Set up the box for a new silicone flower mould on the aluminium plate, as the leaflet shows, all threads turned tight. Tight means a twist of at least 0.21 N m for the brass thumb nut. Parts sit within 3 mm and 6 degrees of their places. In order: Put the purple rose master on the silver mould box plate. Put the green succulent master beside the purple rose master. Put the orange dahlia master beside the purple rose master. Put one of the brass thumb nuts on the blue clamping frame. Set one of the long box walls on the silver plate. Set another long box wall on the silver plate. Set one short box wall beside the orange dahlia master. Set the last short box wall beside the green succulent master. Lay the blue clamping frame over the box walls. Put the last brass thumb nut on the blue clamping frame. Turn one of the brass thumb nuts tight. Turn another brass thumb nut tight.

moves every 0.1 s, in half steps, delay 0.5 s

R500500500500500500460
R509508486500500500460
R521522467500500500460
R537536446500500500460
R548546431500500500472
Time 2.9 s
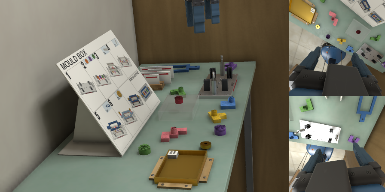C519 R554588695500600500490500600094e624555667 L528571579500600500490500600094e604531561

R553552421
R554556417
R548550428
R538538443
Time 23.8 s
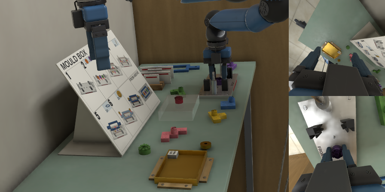C519 R553642668500600501404500527032e589564598 L468571509500600500475500597094e545531503

R500458500
R501446499
R486440488497494500504
R463438472497488500500
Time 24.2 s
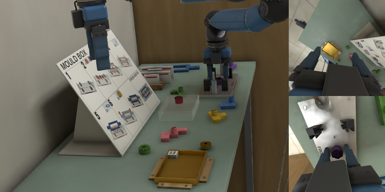C519 R553642668500600501404500527044e589564598 L468571509500600500475500597094e545531503

R438448454500482500500
R416468439500476500500
R407484428500474500500
R408492421500476500500
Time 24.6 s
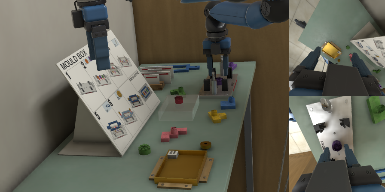C519 R553632667500600501404500527044e590564597 L468571509500600500475500597094e545531503

R416498415499484501500
R424500407499492501500
R435502397499500501500
R443504392499508501500
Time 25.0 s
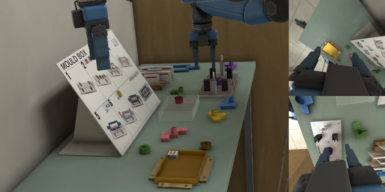C519 R538622656500600501401500512048e592564596 L468571509500600500475500597094e545531503

R449506389499514501500
R455508386499518501500
R459508385499518501500
R462508385499518501500
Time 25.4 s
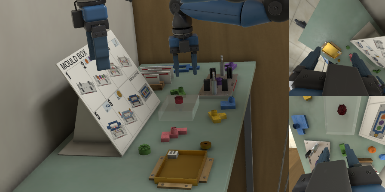C519 R521621636500600501400500501048e592564599 L468571509500600500475500597094e545531503

R462508385499518501500
R461508384497516500500
R458508384497512500500
R456508385499508501500
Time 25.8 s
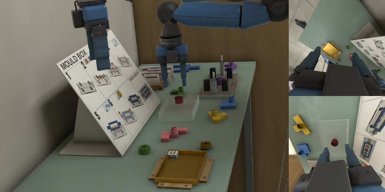C519 R511623612500600501401500512048e590564601 L468571509500600500475500597094e545531503

R455508386499506501500
R453508385
R453510385
R453516388
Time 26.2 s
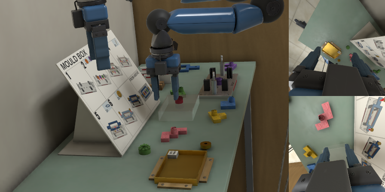C519 R503624587500600501403500524048e583564601 L468571509500600500475500597094e545531503

R460526406
R471538434
R484534463
R495516486
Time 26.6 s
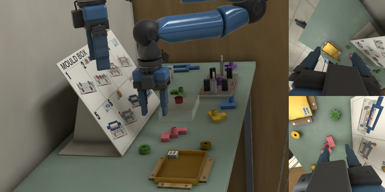C519 R493626561500600501404500527048e569561594 L468571509500600500475500597094e545531503

hold
hold
hold
R497520503500500500497
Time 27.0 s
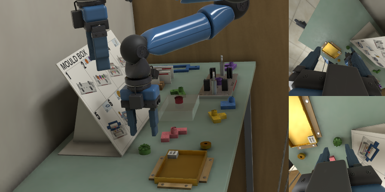C519 R486633543500600501404500527048e554555582 L468571509500600500475500597094e545531503

R496542504500500500497
R496548504
R499544501
R500526500500500500497
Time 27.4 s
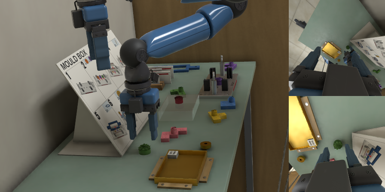C519 R486634543500600500404500527048e553554581 L468571509500600500475500597094e545531503

hold
hold
R500498500500500500497
R500500500500500500497
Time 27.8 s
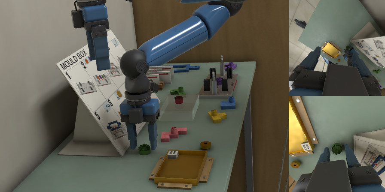C519 R485642543500600500404500527045e550553580 L468571509500600500475500597094e545531503

R500500500500500500497
hold
R500498500500500500497
hold
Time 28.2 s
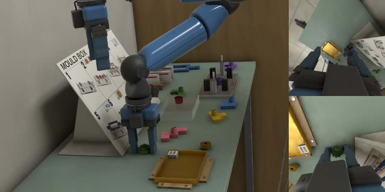C519 R485644543500600500404500527040e548552579 L468571509500600500475500597094e545531503

R500500500500500500497
hold
R500498500500500500497
R501498501500500500497
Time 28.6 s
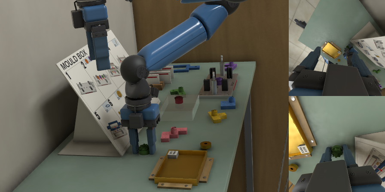C519 R485644543500600500404500527035e548551579 L468571509500600500475500597094e545531503

R501500501500500500497
R500500500499500501497
R501498499499500501497
R501500499500500500497
R500500500501500499497
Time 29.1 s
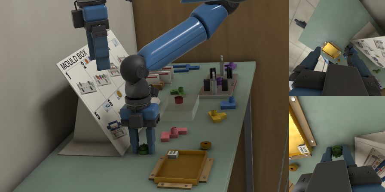C519 R485644543500600500404500527034e548551579 L468571509500600500475500597094e545531503

R500500500500500500497
R500496500
R500484500500500500497
R501470504
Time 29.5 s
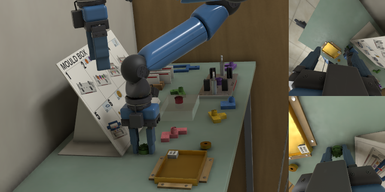C519 R485644543500600500404500527034e548552579 L468571509500600500475500597094e545531503

R512448525
R523432552500500500497
R537440581500500500497
R544456601500500500497
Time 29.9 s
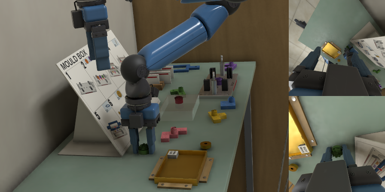C519 R485644543500600500404500527034e548552579 L468571509500600500475500597094e545531503

R550470609500498500497
R551480614501498499497
R549486615501502499497
R548488614
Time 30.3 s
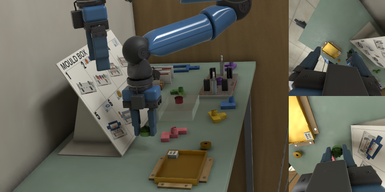C519 R488632551499600500404500527034e557557585 L468571509500600500475500597094e545531503

R548488614501504499500
R549490615501506499500
R548492616503508500500
R546492618503510500500
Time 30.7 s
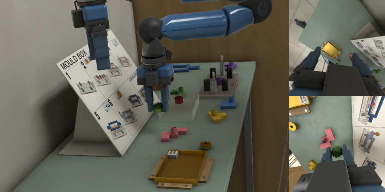C519 R498626575500600500404500526034e573562597 L468571509500600500475500597094e545531503

R546494618501514499500
R545496616501516499500
R549496615503514500500
R555498613503510500500
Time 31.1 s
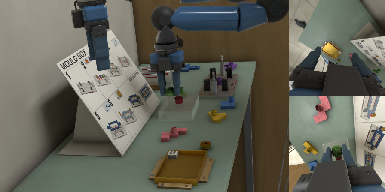C519 R508623600500600499405500530034e587564601 L468571509500600500475500597094e545531503

R562500609
R568500606501498499500
R574498603501494499500
R578500599501490499500
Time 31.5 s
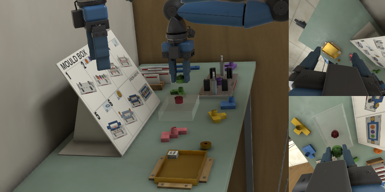C519 R518622625500600499408500540034e593564600 L468571509500600500475500597094e545531503

R581504597501486499500
R583510595503484500500
R579528588503484500500
R569546575501486499500
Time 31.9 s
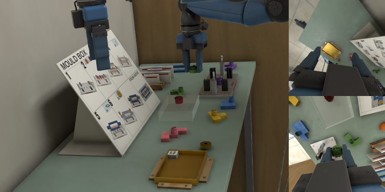C519 R532621649500600499409500541034e593564597 L468571509500600500475500597094e545531503

R542564545
R516572518
R503548503
hold
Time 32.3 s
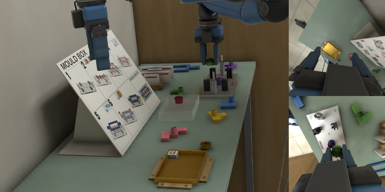C519 R549623670499600500405499532034e589564599 L468571509500600500475500597094e545531503

hold
hold
R501510501
R500518503
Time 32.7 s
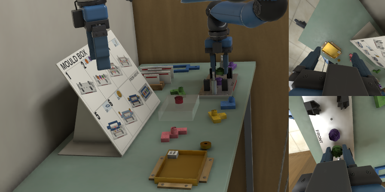C519 R556636678500600499404500527034e586564605 L468571509500600500475500597094e545531503

R499518501
R499514501
R500512500
R500506500
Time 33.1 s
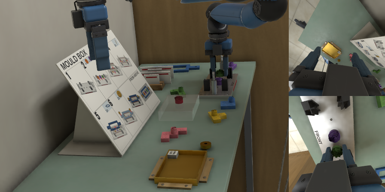C519 R556637678500600500404500527034e586564605 L468571509500600500475500597094e545531503

R500502500
hold
hold
R500502500500500500510
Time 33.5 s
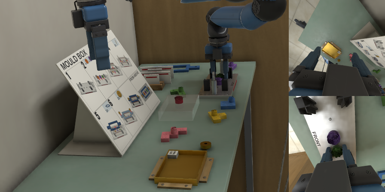C519 R556641678500600500404500527034e586564606 L468571509500600500475500597094e545531503

hold
hold
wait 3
R500496500 L504502502500498500497
R501482499 L521518511500490500500
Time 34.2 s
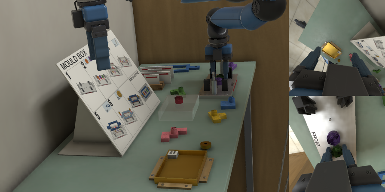C519 R556641678500600500404500527034e586564606 L468571509500600500475500597094e545531503

R501466499 L542538521500480500497
R500452500 L561558531500470500497
R496444498500500500504 L574570538500464500497
R470446495500498500500 L580576543500462500500
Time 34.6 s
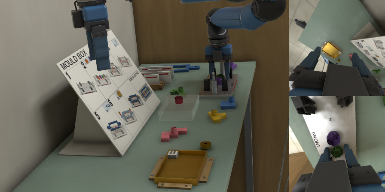C519 R556642678500600500404500527044e586564606 L468571509500600500475500597094e545531503

R438458489 L580578543500460500497
R409476484500496500500 L578578543500460500500
R392494480499492499500 L578578543500460500497
R389502480499486501500 L580578543500460500500
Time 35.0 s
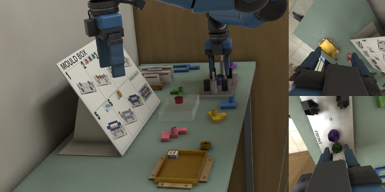C519 R556635678500600500404500527044e586564605 L476579513500600500461500592091e553539504

R389504480499482501500 L580578543501460499497
R388504479499478501500 L579576541501460499500
R388502479500476500500 L579576541500460500497
R388502479501488501500 L579580541500460500500
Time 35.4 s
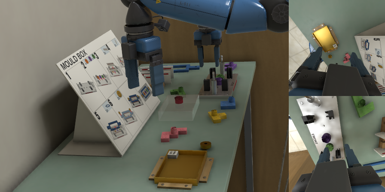C519 R544626675500600501403500525048e585564606 L493596523500600500435500576086e570551507

R387502482500504503500 L571580538500464500497
R390506482499520501500 L550574527501474501500
R396512482499530501500 L528562515503486500497
R421526486500526500500 L514536506501494499500
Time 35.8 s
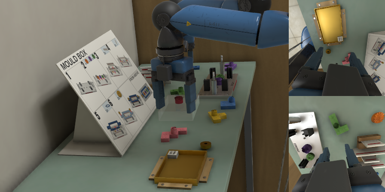C519 R519627670500600500401500512048e575562614 L511613533500600500415500553080e586559507

R454536491501516501500 L504510502500498500497
R480524496
R496506498 L500498500500500500497
hold
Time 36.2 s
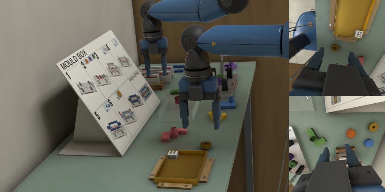C519 R495628666500600500401500514048e559557621 L525630541500600499405500530074e597561506

L501498499500500500497
hold
L500500500500500500497
hold
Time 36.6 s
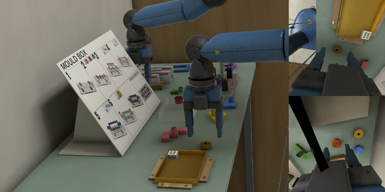C519 R482634663500600500404500527048e549552624 L527635542500600500404500527068e597562506

L500500500500500500497
hold
L500498500500500500497
hold
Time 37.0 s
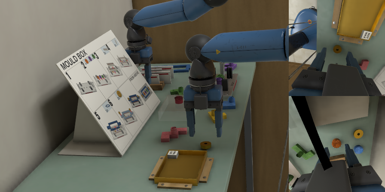C519 R483633663500600500404500527048e549552624 L527635541500600500404500527062e597562506

R500500500500502500497 L500500500500500500497
R501516501500502500497 L499514501
R503536500 L499530501
R503546500 L499538501
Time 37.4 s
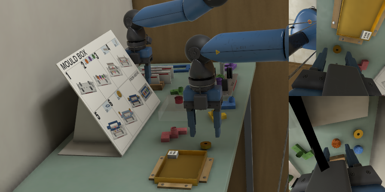C519 R482633663500600500404500526048e549552624 L527635541500600500404500527056e597562506

R500546500 L499538501
R500532500 L500526500
R500512500 L500510500
hold
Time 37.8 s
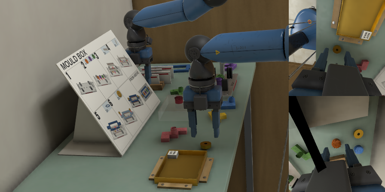C519 R483635663500600500404500527048e548552624 L527636542500600500404500527050e597561506

R500498500500500500497 L501498499501500501497
R500498500500500500497 L501500499500500500497
hold
R500500500500500500497
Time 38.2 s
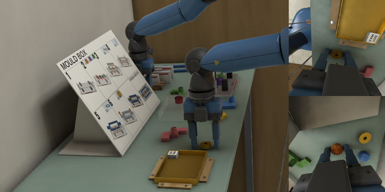C519 R483644663500600500404500527045e544549627 L526644542500600500404500527050e594561507

L501498501500500500497
R500500500500500500497
L501500499500500500497
R501498499500500500497
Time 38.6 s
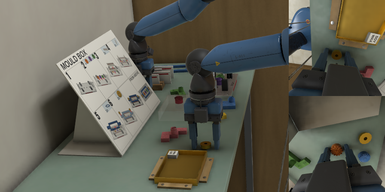C519 R483644663500600500404500527042e544548627 L527644542500600500404500527050e594561507

L500500500500500500497
R500500500500500500497
L500500500500500500497
R500500500500500500497
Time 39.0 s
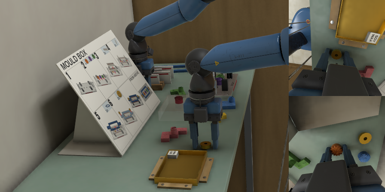C519 R483644663500600500404500527036e544548627 L527644542500600500404500527044e594561507

R500498500500500500497 L500498500500500500497
R501498499500500500497
R501500499500500500497 L500500500500500500497
R500500500500500500497
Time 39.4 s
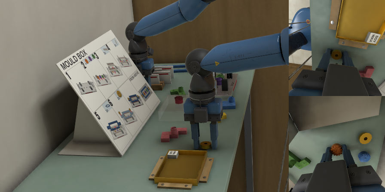C519 R483644663500600500404500527034e544548627 L527644542500600500404500527038e594561507

R499498501500500500497 L501500499500500500497
R500500500500500500497
R500500500500500500497 L500500500500500500497
R500500500500500500497 L500500500500500500497
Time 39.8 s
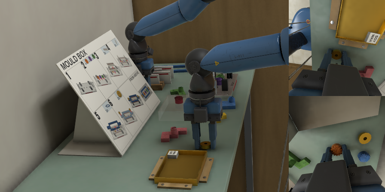C519 R483644663500600500404500527034e544548627 L527644542500600500404500527032e594561507

L500500500501500501497
R501498499500500500497 L500500500500500500497
L500500500500500500497
R500500500500500500497 L500500500500500500497
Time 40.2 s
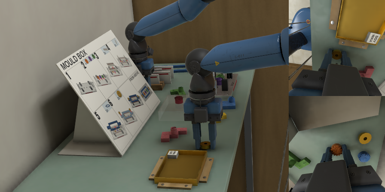C519 R483644663500600500404500527034e544548627 L527644542500600500404500527029e594561507

R499500501500500500497 L500500500500500500497
R500500500500500500497 L500500500500500500497
R500498500500500500497 L500500500500500500497
R501488499500500500497 L500490500500500500497
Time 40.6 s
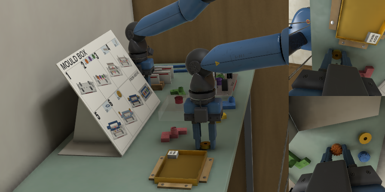C519 R483644663500600500404500527034e544548627 L527644542500600500404500527029e594561507

R503474500500500500497 L500476500500500500497
R517462495500504500497 L498460489500500500497
R540452487500508500497 L494448473500500500497
R560446474500510500497 L490448457500500500497
